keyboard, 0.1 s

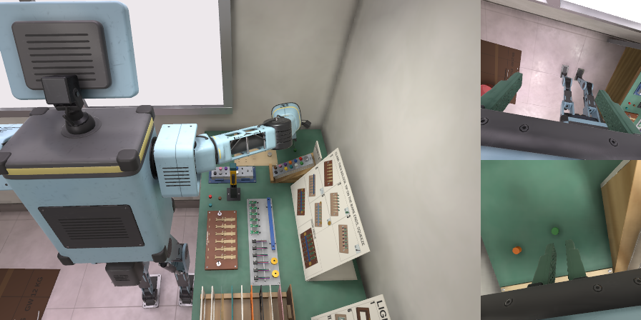R 253 1083 992, 25 97 1, 2 0 -100, 16. L -693 671 970, 0 100 0, 100 0 3, 110. Base. Camera 1146, 0 77 64, 100 0 0

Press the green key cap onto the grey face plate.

R> d4 f6 w2
